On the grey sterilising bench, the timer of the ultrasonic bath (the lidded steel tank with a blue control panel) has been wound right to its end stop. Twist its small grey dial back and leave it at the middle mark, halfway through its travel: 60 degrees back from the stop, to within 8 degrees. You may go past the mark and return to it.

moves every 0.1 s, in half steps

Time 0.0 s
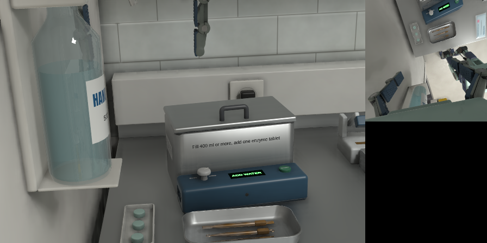C519 R487538434500600500600500502138e558480384

hold
R500502504
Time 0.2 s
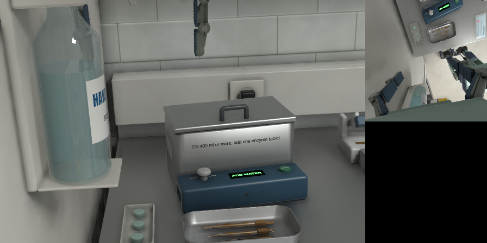C519 R487538434500600500600500502138e558480384

R507514522504502500500
R516534549509508499500
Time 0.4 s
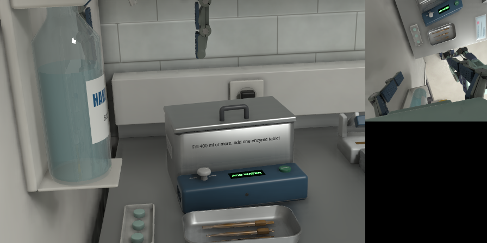C519 R488540437501600502600499501138e558480385

R529552577511510500500e515500523
R542566599515512499500e522502532
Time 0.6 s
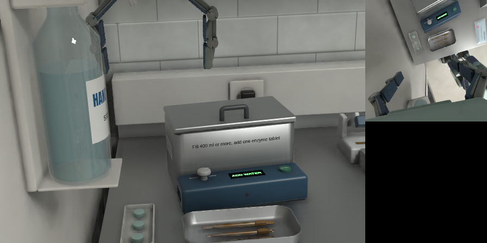C519 R490544444501600505600499498138e559480387

R556574608519512501500e527502531
R560576603520508499500e530500528
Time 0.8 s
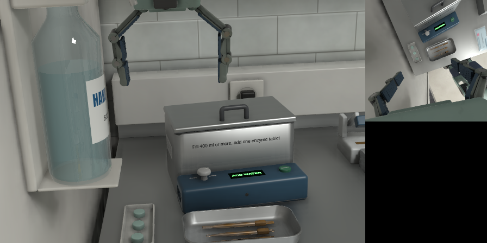C519 R496553455502599512600499493138e562480391

R563572596520506499500e529500526
R558562579517504500500e528500521
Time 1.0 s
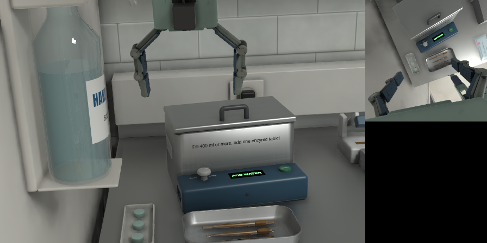C519 R505563468503598520600499490138e565480394

R547548558515502501500e524500515
R531532537510500502500e516498508
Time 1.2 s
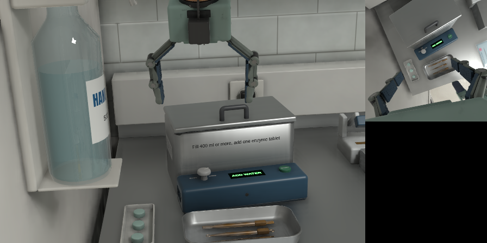C519 R510567474503597524599500490138e568481396

R516516519e508498503
Re502500501
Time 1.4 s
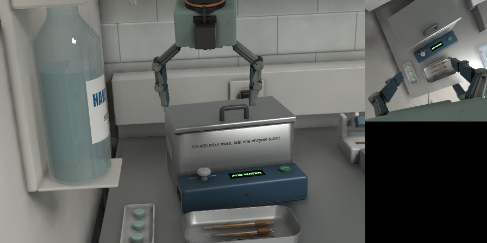C519 R511568475502597525600500490138e569480397

hold
hold
hold
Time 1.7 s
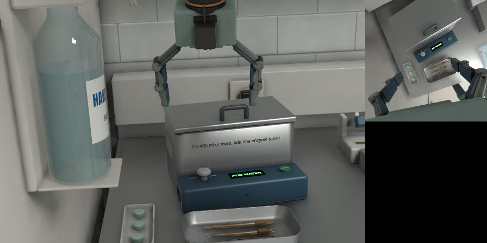C519 R511568475502597525600500490138e569481396

R498522506500504500460
R495546513500506500460
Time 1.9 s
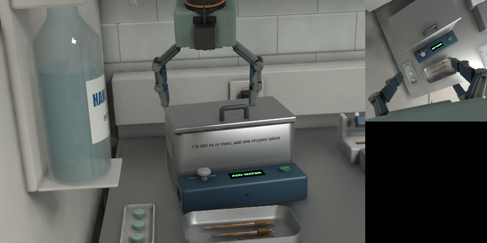C519 R511570476502597526599500489136e568481397

R490564520501508498460
R488570521500510500460
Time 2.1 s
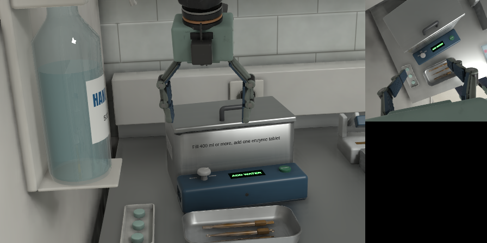C519 R510575477503597525599500487120e566483400

R488572521500512500460
R491574524502512501460
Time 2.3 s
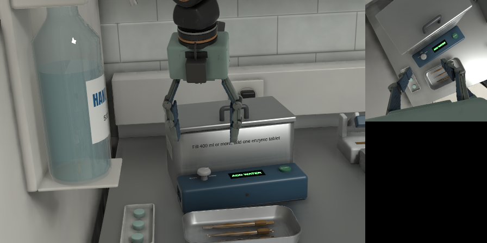C519 R509583479505597525599500483092e563486404

R493572525502510501460
R497570525500510500472
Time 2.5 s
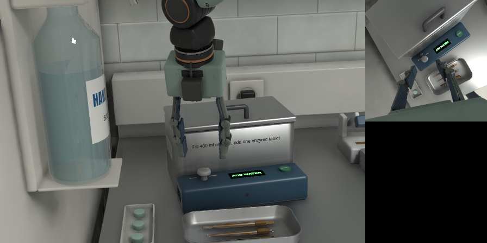C519 R508593483506597525597500478056e560490408

R500560523500510500500
R501546520
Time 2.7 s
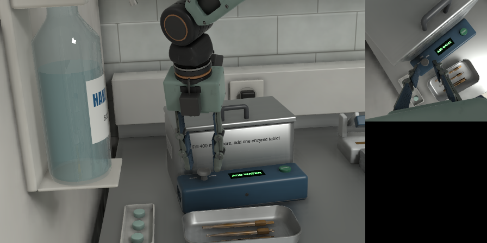C519 R508600486507597524596499474042e557493412

R503526514502502501500
R503514510
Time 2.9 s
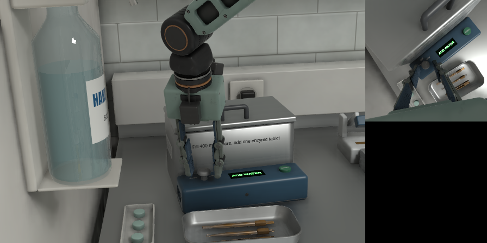C519 R508603487507597525596500473042e556495413

R500506504
hold
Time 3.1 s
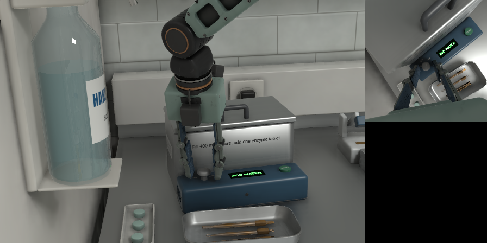C519 R508604488507597525596500473042e556495414

hold
R501500498500500500474
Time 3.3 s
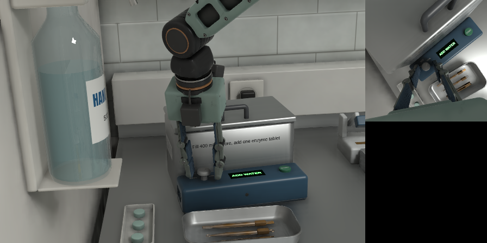C519 R508604488507596525596500473042e556495414

hold
hold
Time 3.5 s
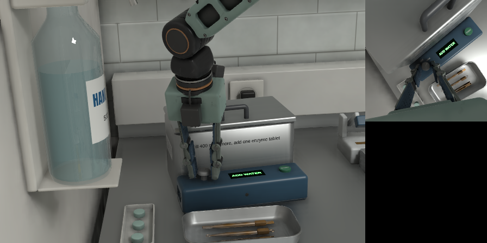C519 R508604488507596525596500473026e556495414

hold
hold
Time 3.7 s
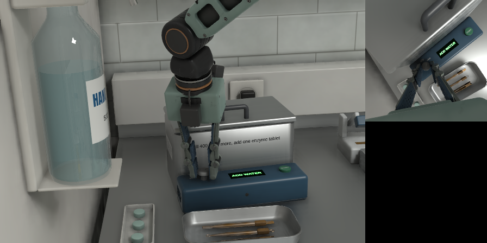C519 R508604488507596525596500473025e556495414

hold
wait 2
R502500501500488500500
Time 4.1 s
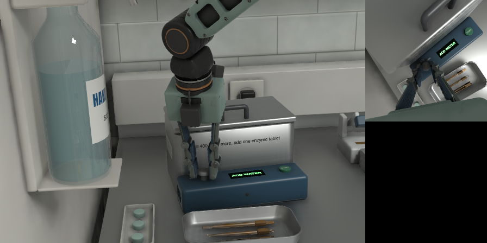C519 R508604488507596525597500474025e556495414

R503500499500476500500
R503500499500468500500
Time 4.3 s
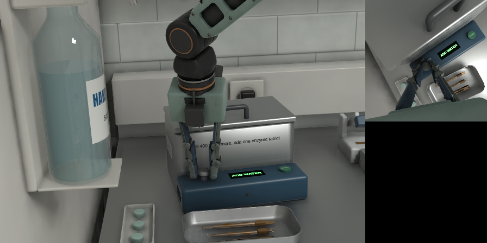C519 R508604488504596526599500484025e557495414

R503500499500464500500
R502500501500462500500
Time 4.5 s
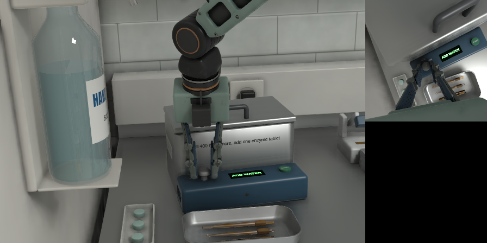C519 R508604488501596526600500498025e560494414

R502500501500460500500
R502500501500462500500
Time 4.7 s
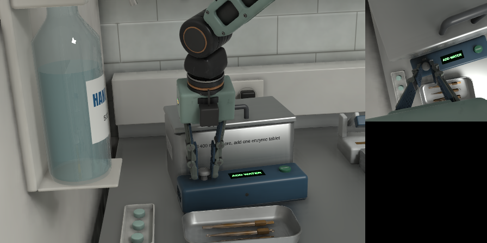C519 R508604488498596526600500509025e562493414

R502498501500462500500
R502498501500462500500
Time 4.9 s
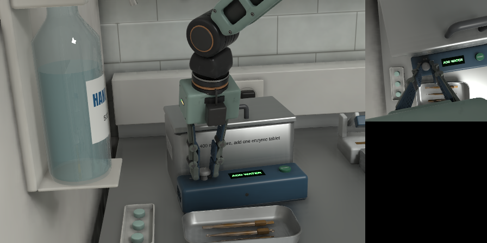C519 R509604488493596525596500527025e565492415

R502498501500462500500
R502498501500462500500
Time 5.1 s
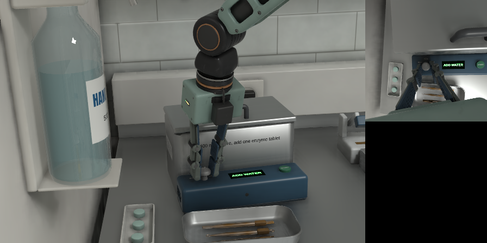C519 R509604488490597524591500541025e568492416

R504498501500462500500e535506519
R504498501500462500500
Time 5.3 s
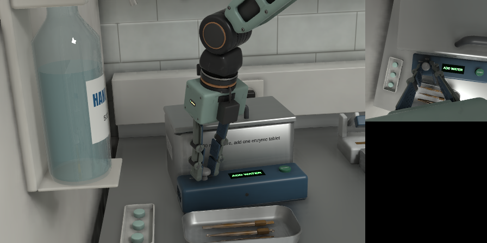C519 R509604488487597523586500550025e572493418

R504498501500464500500
R502498501500470500500
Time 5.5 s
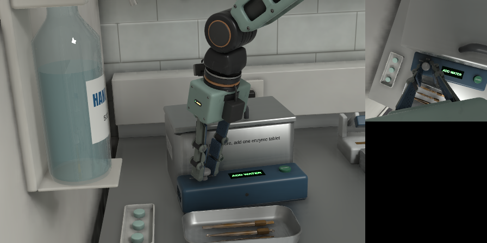C519 R509604488483597520577500564025e575494420

R502498501500480500500
R502498501500490500500
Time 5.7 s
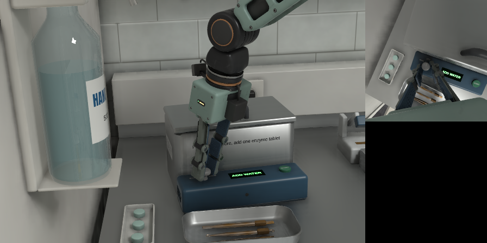C519 R509604488482597519573500568025e577494421

hold
hold
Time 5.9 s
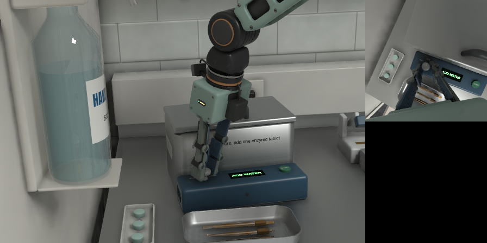C519 R509604488482597519572500569025e577494422

R502498501500500500513
hold
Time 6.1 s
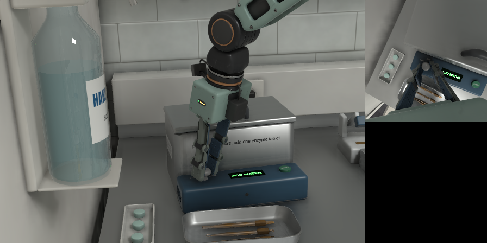C519 R509604488482597519572500570028e577494422

hold
hold
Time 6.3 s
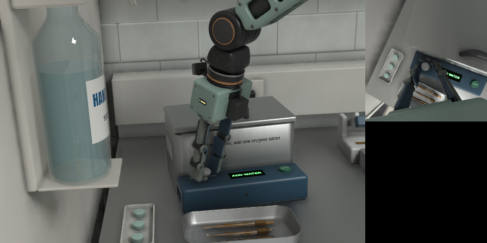C519 R510604488482597519572500569038e577494421

R501498498
R507478492
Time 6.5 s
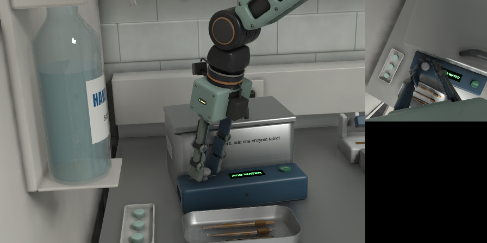C519 R510603488482597519572500569038e578494421

R514454484
R522428476
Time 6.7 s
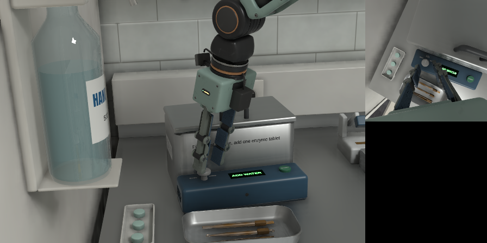C519 R512597486482597519572500569038e579491418

R527412472500500500517
R527416472
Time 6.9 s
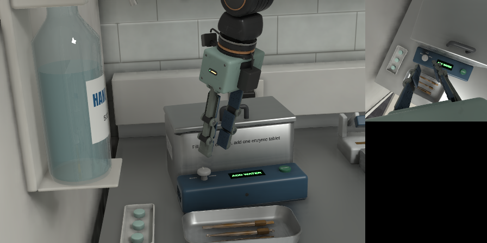C519 R515587483482596520572499569040e582487412

R522432476
R514458486
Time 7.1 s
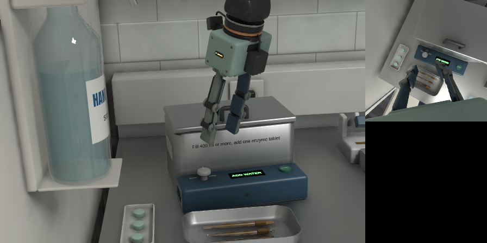C519 R517580480482596520572500569055e584483406

R509474493
R503490497
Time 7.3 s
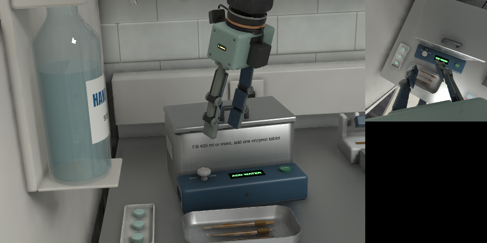C519 R518578480482596519572500569055e585482404

hold
R500500500
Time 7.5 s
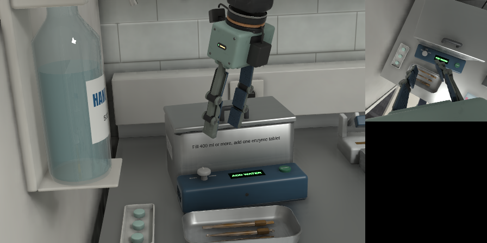C519 R518578480482597519572500569055e585482404

hold
hold
